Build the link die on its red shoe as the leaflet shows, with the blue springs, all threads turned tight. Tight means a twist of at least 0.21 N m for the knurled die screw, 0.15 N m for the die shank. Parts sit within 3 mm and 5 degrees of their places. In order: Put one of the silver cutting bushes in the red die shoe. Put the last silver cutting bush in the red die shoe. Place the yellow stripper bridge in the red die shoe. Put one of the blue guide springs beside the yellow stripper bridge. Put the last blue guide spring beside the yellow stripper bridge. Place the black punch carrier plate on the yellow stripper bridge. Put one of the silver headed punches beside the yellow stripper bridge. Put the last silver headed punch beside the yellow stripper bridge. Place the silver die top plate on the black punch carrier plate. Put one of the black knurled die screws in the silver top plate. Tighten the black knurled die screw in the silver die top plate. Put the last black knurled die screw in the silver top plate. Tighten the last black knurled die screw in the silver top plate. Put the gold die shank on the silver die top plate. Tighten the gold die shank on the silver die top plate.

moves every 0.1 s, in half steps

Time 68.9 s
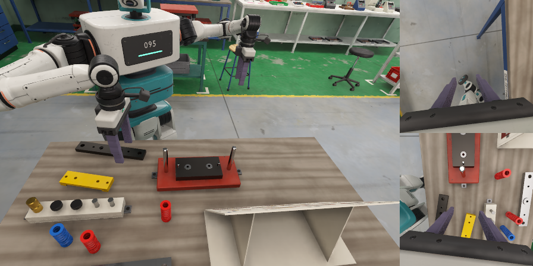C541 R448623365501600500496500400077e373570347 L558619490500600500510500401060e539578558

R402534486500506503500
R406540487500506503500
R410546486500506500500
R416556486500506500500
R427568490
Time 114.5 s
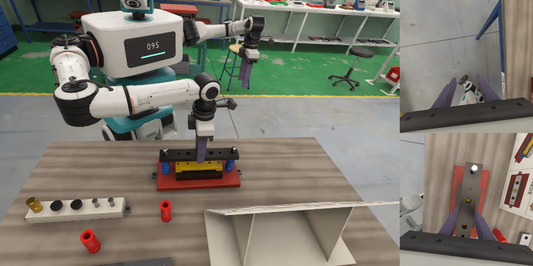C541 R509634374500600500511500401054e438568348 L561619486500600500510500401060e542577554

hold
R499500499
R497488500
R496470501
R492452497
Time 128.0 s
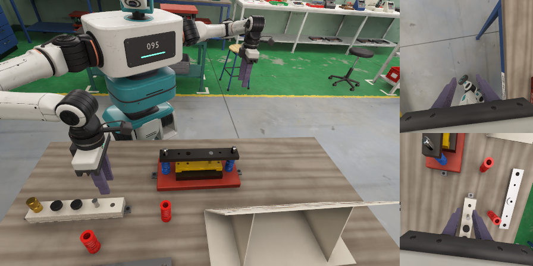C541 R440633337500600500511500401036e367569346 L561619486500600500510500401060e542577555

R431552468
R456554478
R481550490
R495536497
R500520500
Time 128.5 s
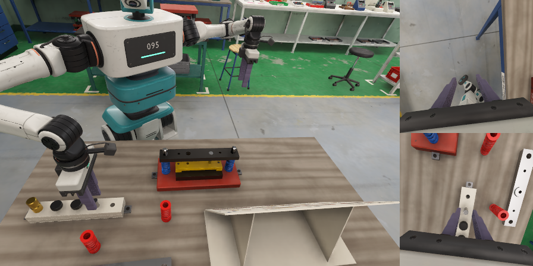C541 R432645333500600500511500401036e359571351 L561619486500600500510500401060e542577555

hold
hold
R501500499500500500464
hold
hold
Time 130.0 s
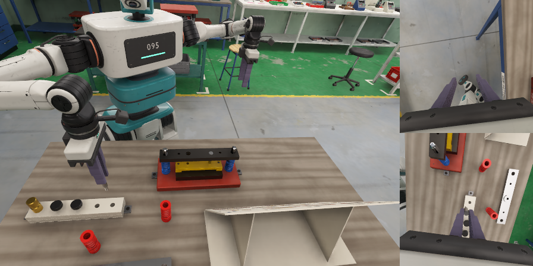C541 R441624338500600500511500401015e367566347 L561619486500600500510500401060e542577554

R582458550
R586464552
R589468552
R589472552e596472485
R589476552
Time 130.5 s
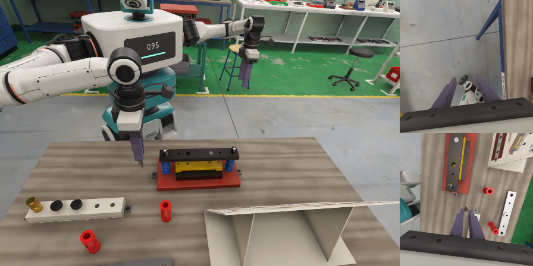C541 R467613354499600500511500401015e392561339 L561619486500600500510500401060e542577554

R590480554
R590484554
R590488554
R589496552
R586504552
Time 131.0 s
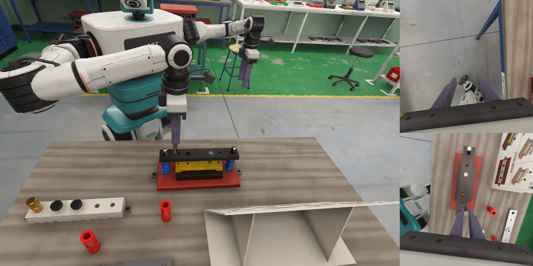C541 R491610368499600500511500401015e420556342 L561619486500600500510500401060e542577554

R568514541
R540524524
R516524509
R504516502
hold
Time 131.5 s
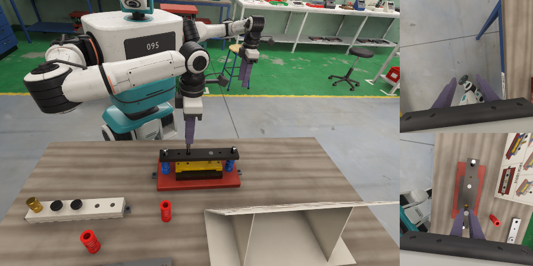C541 R499615373500600500511500401015e430558345 L561619486500600500510500401060e542577555

R500502500
hold
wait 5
R501502501
R501506501
R501510501
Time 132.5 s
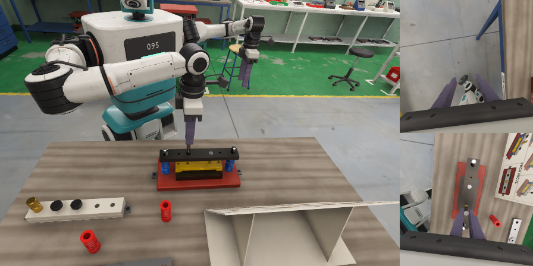C541 R499616373500600500511500401015e430558345 L561619486500600500510500401060e542577555

R500510500
R500510500
R500510500
R500512500
R500512500
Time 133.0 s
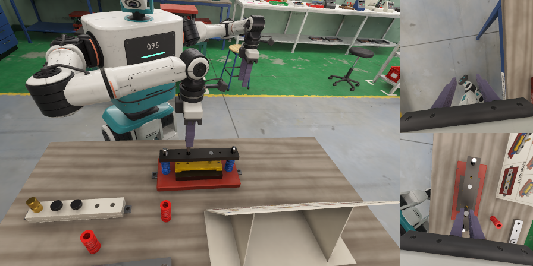C541 R499619373500600500511500401015e430560344 L561619486500600500510500401060e542577555

R500510500
R500510500
R500512500
R500512500
R500510500
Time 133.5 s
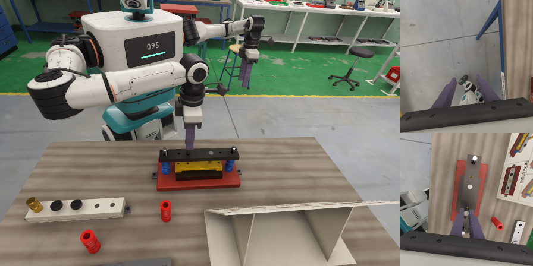C541 R499622373500600500511500401015e430561344 L561619486500600500510500401060e542577555

R500510500
R500512500
R500512500
R500514503
R500510503
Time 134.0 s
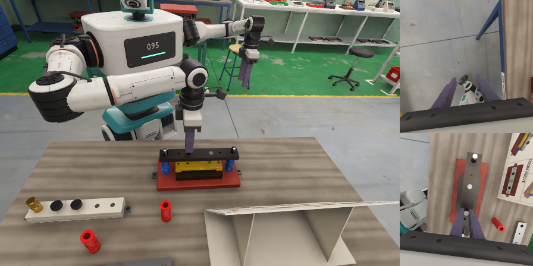C541 R499626373500600499511499401015e430563344 L561619486500600500510500401060e542577555

R500510503
R500512503
R500512503
R499510501
R499510501
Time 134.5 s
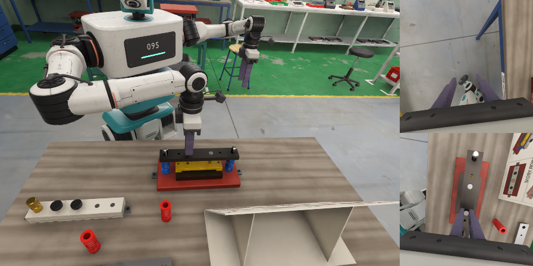C541 R499628373500600500511500401015e430564344 L561619486500600500510500401060e542577555

R501512501
R501512501
hold
R499502501
hold
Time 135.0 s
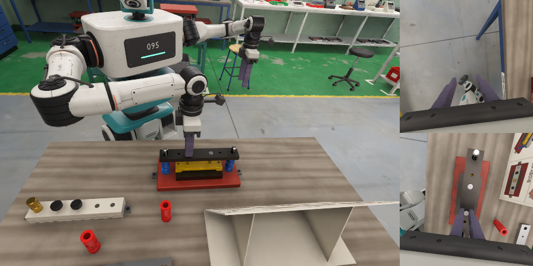C541 R499630373500600500511500401015e430565344 L561619486500600500510500401060e542577555

hold
R500490500
R500474500e501482501
R501450501e500466503
R501438501e501464504
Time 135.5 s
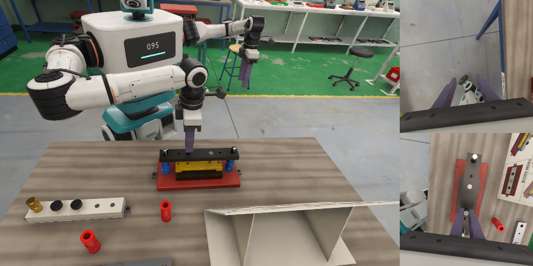C541 R499623373500600500511500401015e430562344 L561619486500600500510500401060e542577555

R500446503e504476504
R500464500
R500482500
R501490499
hold
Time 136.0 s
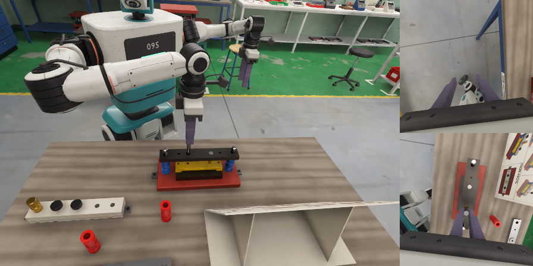C541 R499616373500600500511500401015e431558345 L561619486500600500510500401060e542577555

R500498500
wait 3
R500502500
R500504500
R500506500
R500508500
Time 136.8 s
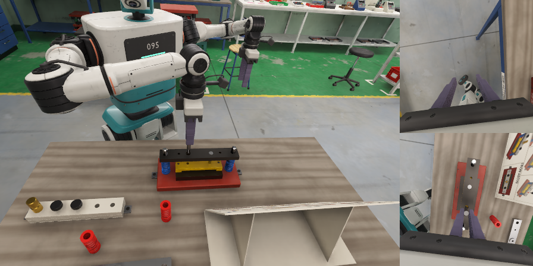C541 R499617373500600500511500401015e431558345 L561619486500600500510500401060e542577555

R500512500
R500512500
R500512500
R499512499
R497512500
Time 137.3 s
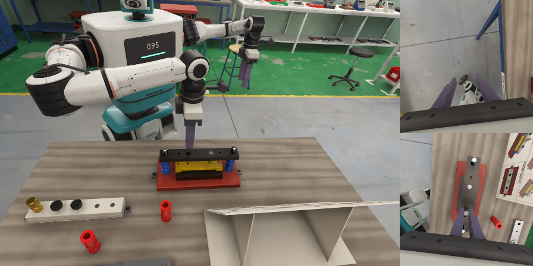C541 R499620373500600500511500401015e430560344 L561619486500600500510500401060e542577555

R499510501
R500510500
R500510500
R500512500
R500512500
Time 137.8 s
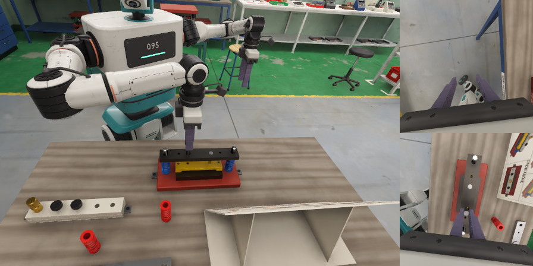C541 R499623373500600500511500401015e430561344 L561619486500600500510500401060e542577555

R500510500
R501512501
R500514503
R500512503
R500510503
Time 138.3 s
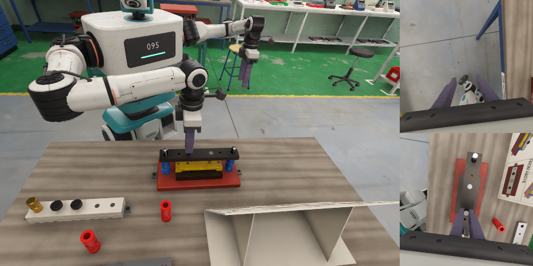C541 R499626373500600499511499401015e430563344 L561619486500600500510500401060e542577555

R500510503
R500512503
R500512503
R500512503
R499512501
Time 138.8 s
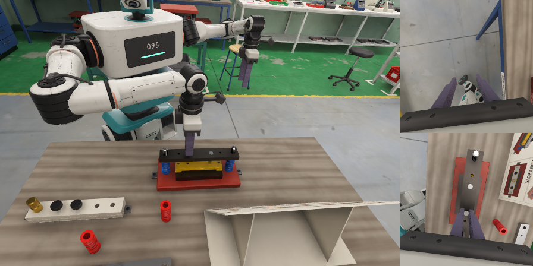C541 R499629373500600500511500401015e430564344 L561619486500600500510500401060e542577555

R499510501
R501506501
R500500500
hold
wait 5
R501500501
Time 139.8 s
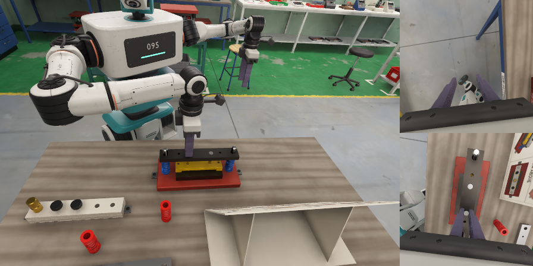C541 R499630373500600500511500401015e430565344 L561619486500600500510500401060e542577555

R501502501
hold
hold
R501504501500500500515
hold
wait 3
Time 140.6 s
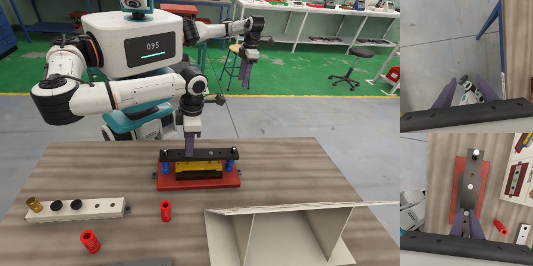C541 R499630373499600500511500401027e430565344 L561619486500600500510500401060e542577555

hold
R500496500
R500482500
R498470494
R489468478
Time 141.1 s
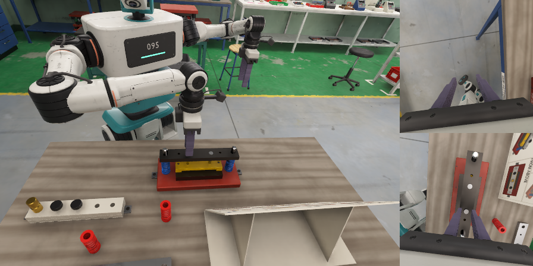C541 R499626372500600500511500401030e430563344 L561619486500600500510500401060e542577555

R478472458500500500540
R466482431
R458492414
R456502408
R454508409500498500500
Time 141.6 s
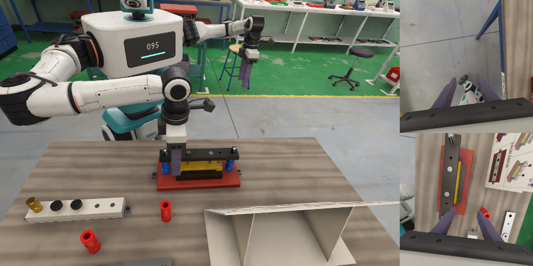C541 R489624352500600500511500401070e417563340 L561619486500600500510500401060e542577555

R454512409
R454514409
R454518409
R456522411
R457524410
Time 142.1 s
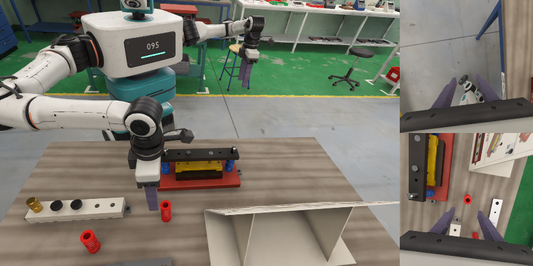C541 R476628327500600500512500401070e403566338 L561619486500600500510500401060e542577555

R457526410
R457528412
R457532415499498501500
R458538417
R460544418
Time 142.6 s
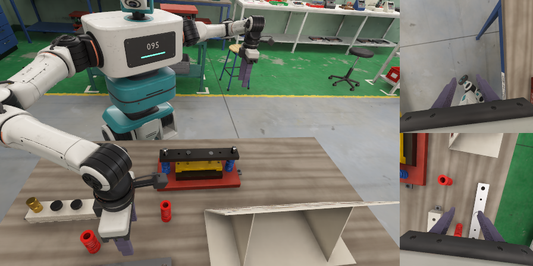C541 R465637303499600501513501401070e399570338 L561619486500600500510500401060e542577555

R462550421e506512500
R469554434
R480548456
R491538478
R498522491
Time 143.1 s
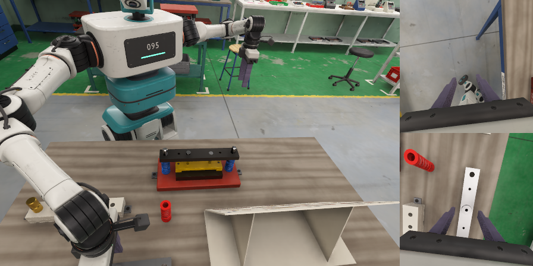C541 R458650291499600501513501401070e401574338 L561619486500600500510500401060e542577555

R500510497
R500504500499500499500
hold
hold
R501502501
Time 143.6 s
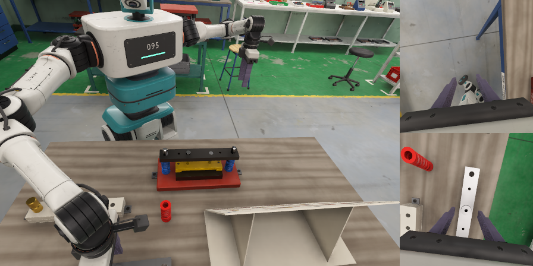C541 R458650291500600500513500401070e401575339 L561619486500600500510500401060e542577555

R499518501
R499534501
R499540501
R500538500
R499524499
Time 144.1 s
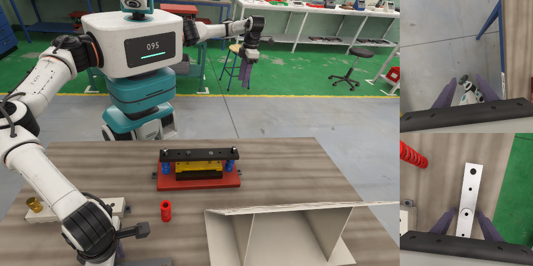C541 R458658291500600500513500401070e402578339 L561619486500600500510500401060e542577555

R500508500
hold
hold
R500500500500500500464
hold
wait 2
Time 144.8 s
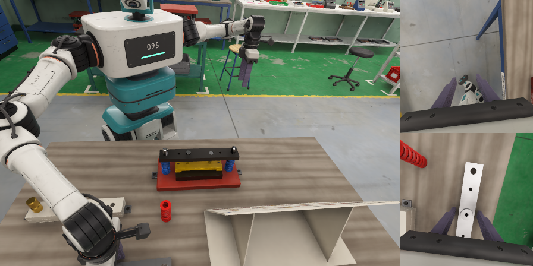C541 R458659291500600500513500401055e402578339 L561619486500600500510500401060e542577555

hold
R500500500
R500496500
R500482500
R500458500
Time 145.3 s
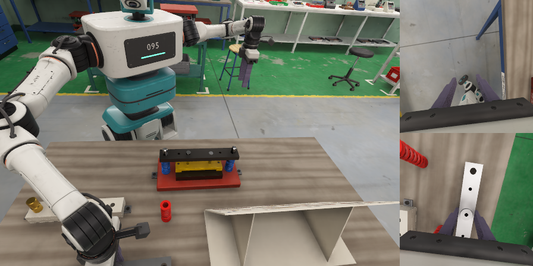C541 R458658291500600500513500401045e401578339 L561619486500600500510500401060e542577555

R505424503
R506396510
R514390522
R522396537
R532408552
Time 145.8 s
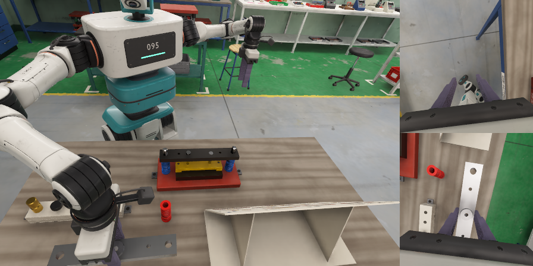C541 R462632297500600499513499401045e399568338 L561619486500600500510500401060e542577555

R540416563
R545430575
R550440581
R553450584e524472503
R554458588
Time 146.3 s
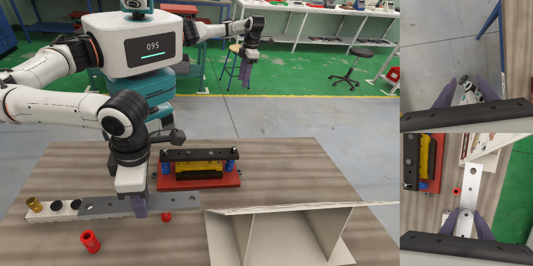C541 R475615318500600499513499401045e403561339 L561619486500600500510500401060e542577554

R554466591500502500500
R555472593
R557480594
R557486594503500500500
R558492593
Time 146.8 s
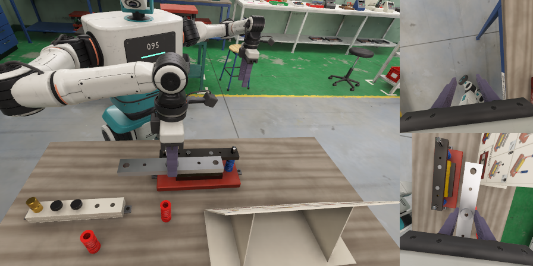C541 R490610343500600500511500401045e415557340 L561619486500600500510500401060e542577555

R558496593
R555504593
R555510593
R554522588
R550532581
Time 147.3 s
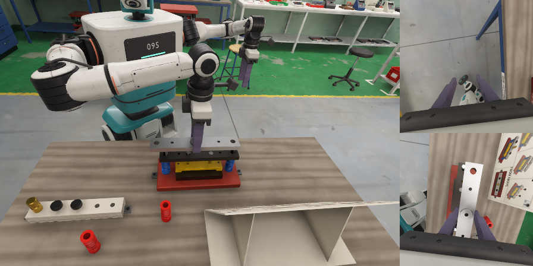C541 R506615368499600500511500401045e433557346 L561619486500600500510500401060e542577555

R533538556
R518534529
R505524512
R501510501
R499502499
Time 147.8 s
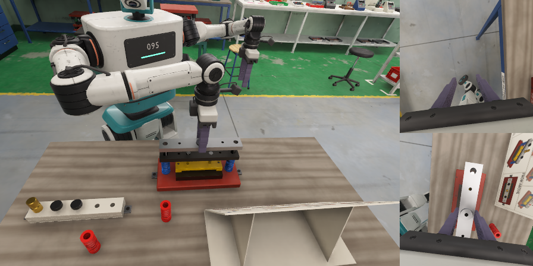C541 R509622374500600500511500401045e439561348 L561619486500600500510500401060e542577555

hold
hold
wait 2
R499504501500502500500
R497512503
R499520501e499506499
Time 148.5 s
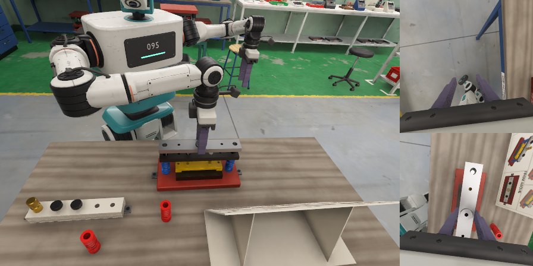C541 R509624374500600500511500401045e439562348 L561619486500600500510500401060e542577555

R500524500e499508499
R499528501e499510499
R500524500
R499512499
hold
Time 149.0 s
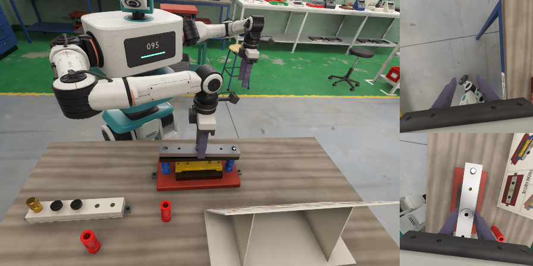C541 R509629374499600500511500401045e439563348 L561619486500600500510500401060e542577555

R497510500
hold
R497508500 L499500496500500500476
R497496500 L491500484
R497484500 L479500465
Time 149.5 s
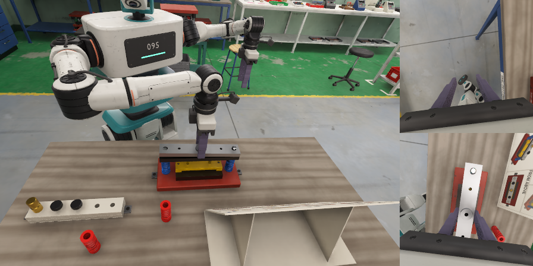C541 R509629374500600500511500401045e439564348 L560619485500600500510500401060e543576554

R497466500 L464500438
R497456500 L453498416
R489458496 L447498408
R475466490 L446498403
R447476480 L445496402e548428401
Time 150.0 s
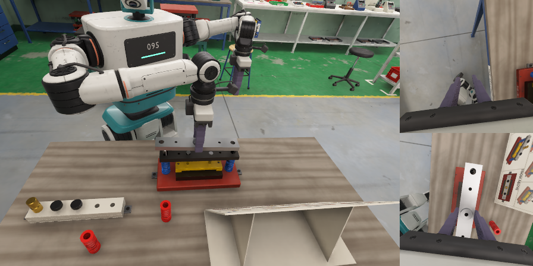C541 R505620373500600500511500401045e436560347 L547619460500600501510501401036e557561536

R421488471 L445494402e539430393
R403496466 L446494403
R399498464 L445496402
R397498463 L447496400
R397496463 L447494400
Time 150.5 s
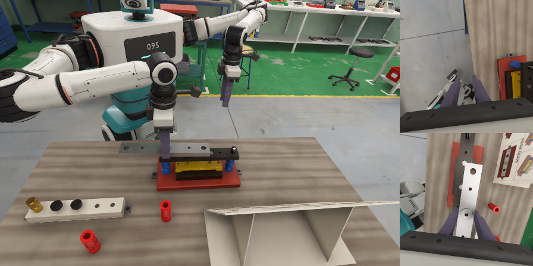C541 R479619363501600500511500401045e411561339 L532618434500600501510501401036e565546504

R396496464 L448494402e489466385
R396496464 L446496403e478468388
R397498463 L448496402
R397498463 L447498400
R397496463 L448500402
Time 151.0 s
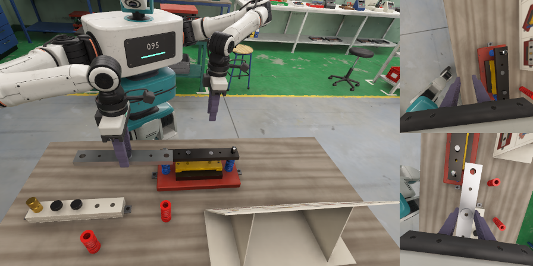C541 R451619353500600500511500401045e380564342 L518617407500600501510501401036e559539473

R397496463 L448500402
R399498464 L448502402
R406498466 L448506402e442508410
R429496474 L449512403e436510415
R454496484 L453518411
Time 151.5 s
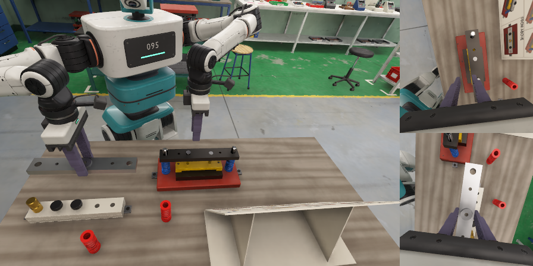C541 R428619345500600500511500401045e355567354 L504619384500600501510501401036e544541447

R479496492 L466526431
L480528456
L491522478
L498512491
hold
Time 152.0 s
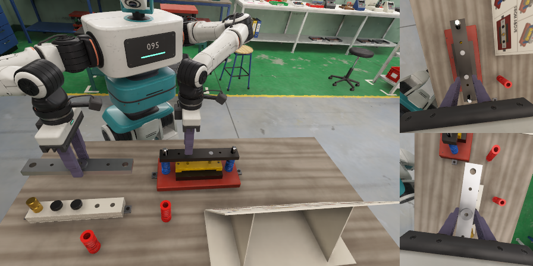C541 R425619344500600500511500401045e353567355 L499625373500600500510500401036e536546437

hold
hold
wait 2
L503510500
L503520500
L501524501
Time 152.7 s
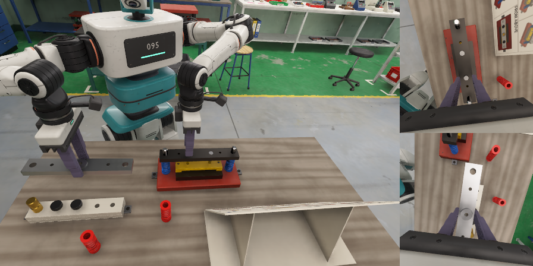C541 R425619344500600500511500401045e353567355 L499627373500600500510500401036e536547437

L499522501
L499514501
hold
hold
L500498500500500500464
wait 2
